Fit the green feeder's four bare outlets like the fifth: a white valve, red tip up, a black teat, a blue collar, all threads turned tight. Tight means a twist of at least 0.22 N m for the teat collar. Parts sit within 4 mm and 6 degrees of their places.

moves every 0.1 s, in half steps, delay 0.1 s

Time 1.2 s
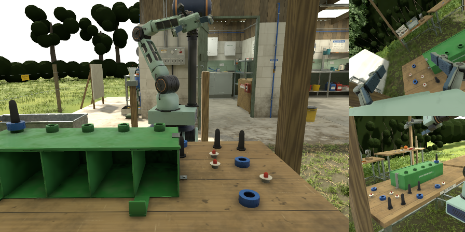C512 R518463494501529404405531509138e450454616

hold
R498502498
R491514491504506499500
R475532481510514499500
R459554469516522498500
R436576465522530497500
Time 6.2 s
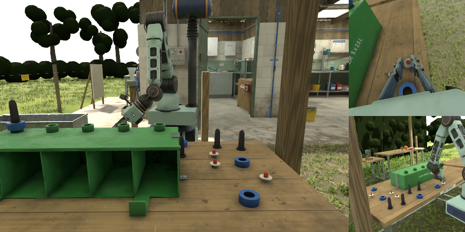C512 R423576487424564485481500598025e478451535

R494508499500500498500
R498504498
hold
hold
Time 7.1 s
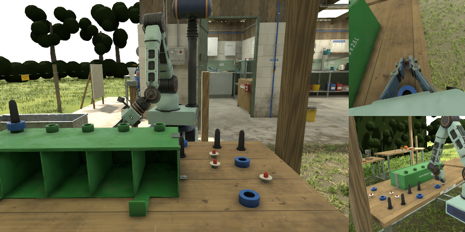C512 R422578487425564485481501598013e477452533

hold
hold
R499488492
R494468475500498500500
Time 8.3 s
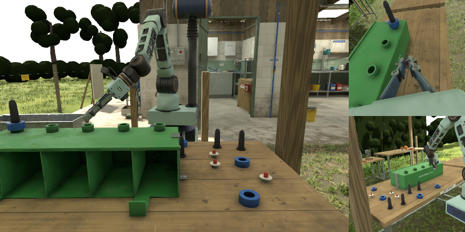C512 R416546459430564470461500592012e478444547

R488442419498482502500
R491460435498486502500
R494476458
hold
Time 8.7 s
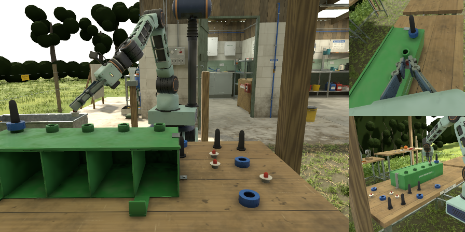C512 R413532441435564461449501586012e476446546

R500498498
hold
hold
R476500485
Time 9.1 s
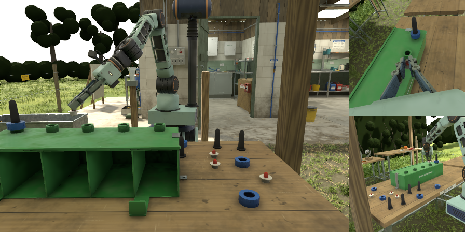C512 R413531440434564460448501586012e475446545

R452500473
R434508463
R436510463500498502500
R456516474
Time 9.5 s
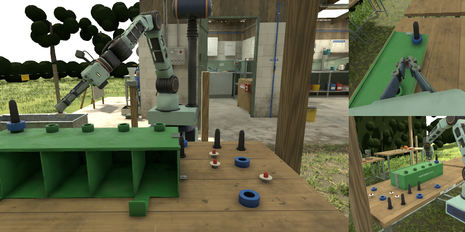C512 R402532434434565461449500586012e471449540

R478518487
R491520495498500500500
R498522498
R500522500
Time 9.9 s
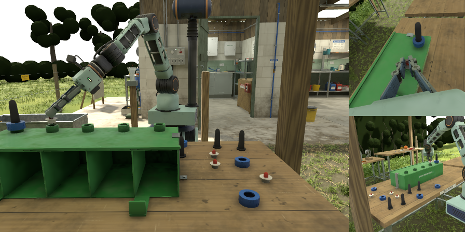C512 R397537432434564460448500585012e467453535

R502518500
R502512500
hold
hold
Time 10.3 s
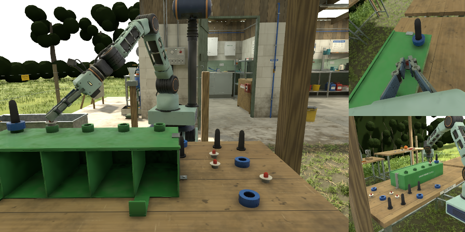C512 R397539432434563460448500585012e468453534

R498518502489500492500
R499528504480500485500
R502528502495500495500
R506528497522500509500
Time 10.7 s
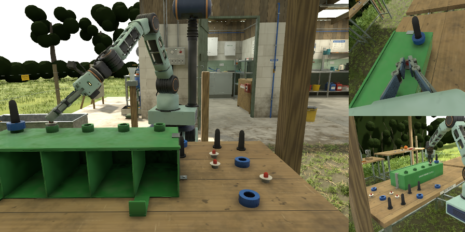C512 R397540432437562453448512585012e468452536

R507528493535500517500
R507528495532500514500
R502528502501500494500
R497526507473498478500e484484529
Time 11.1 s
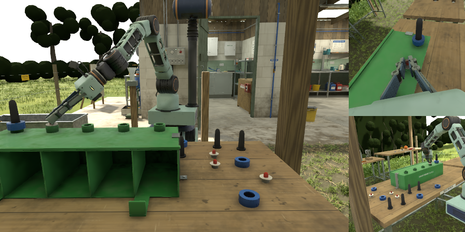C512 R398541431429562465449490585012e469456530

R499526506481498482500
R502524502508502497500
R504522499514502502500
hold
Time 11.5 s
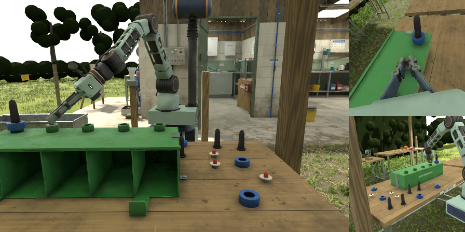C512 R397541432434563459448501586012e467454534

hold
R502510500504500497518
R502500500
R502496500
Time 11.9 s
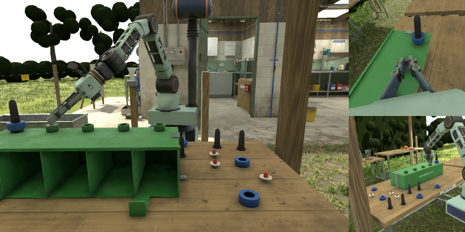C512 R397541432434563460448500586015e467454533

hold
R500498500
hold
hold
hold
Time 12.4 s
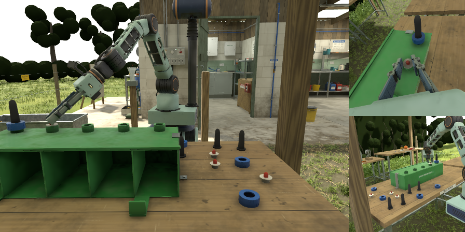C512 R398541432434564460448500586030e467454534

R529492502500500500504
R561484503500498500500
R596478504500490500500
R616478506500482500500
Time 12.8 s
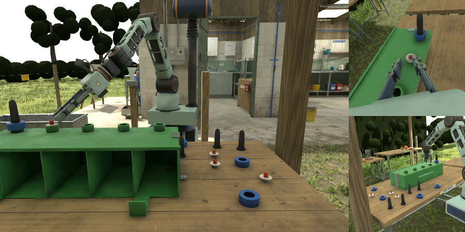C512 R406538432435564459447500585034e470452535

R632480505500476500500
R640486504502472500500
R642490506502470500500
R640490506500468500500
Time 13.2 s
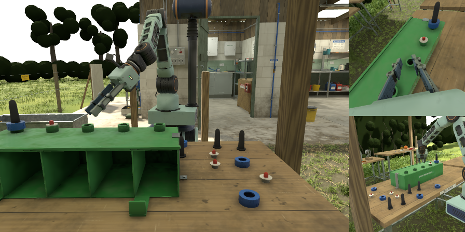C512 R435534433444564448432500573034e479445544

R639492508500468500500
R643496508502468498500
R641500510502470498500
R641504512500470500500
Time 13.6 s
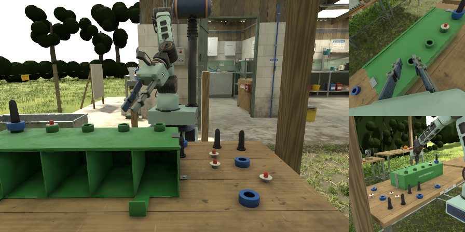C512 R466533434458564436417500555034e485442553

R641508514500468500500
R639516514502468500500
R635528515502468498500
R635542515500468498500
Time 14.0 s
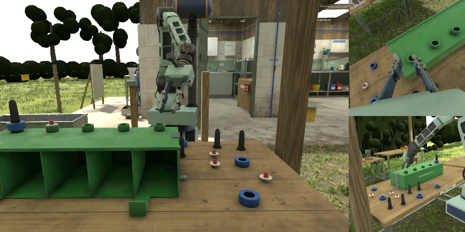C512 R493534437471564429407499537034e490440556

R625560512500468500500
R613578512500468500500
R591592511502470498500e506528432
R570594510502474498500e499534425
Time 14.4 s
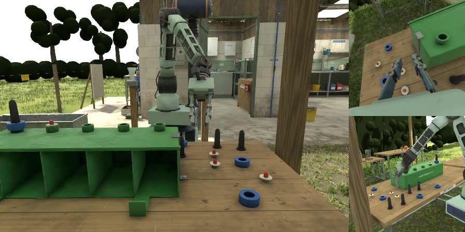C512 R523550440491564423401499511034e494443549

R545580506500480498500
R529560506500488500500
R513530504500494500500
hold
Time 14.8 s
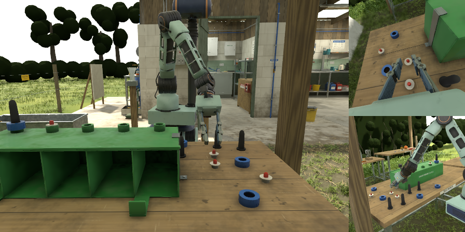C512 R532565441500564423400500499034e494450535

hold
hold
R500522484
R501544467500500500491
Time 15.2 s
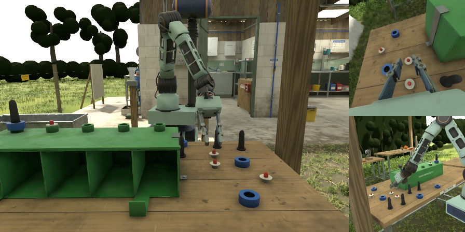C512 R532566441501564423400500498034e494451534

R501552464
R502542469
R501530478
R500522484
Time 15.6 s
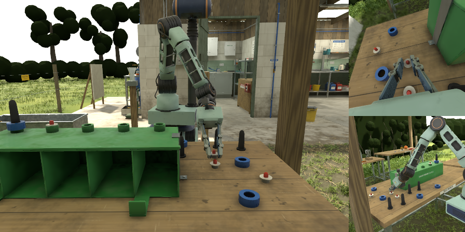C512 R533576434501564423400500499025e494458523

R499510494
R500504498
hold
hold
R500498500500500500482
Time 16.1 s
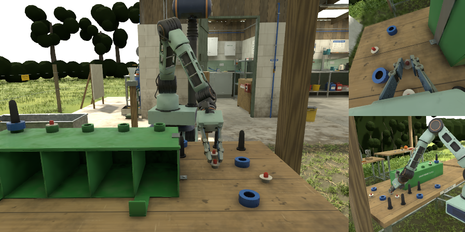C512 R532578433501564423400500498025e494461520

hold
hold
hold
hold
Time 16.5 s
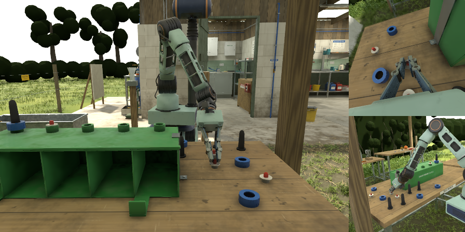C512 R532578433501564423400500498013e494461520

hold
R500496500
R492474499
R482444499
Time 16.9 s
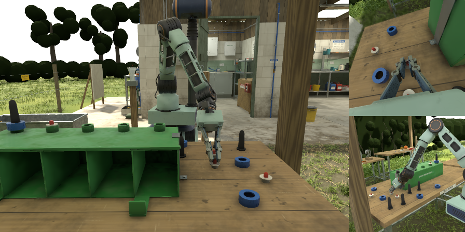C512 R532577433501564423400500498012e494460521

R467412499500506500500
R453392499500516500500
R441382498500522500500
R431380496500524500500
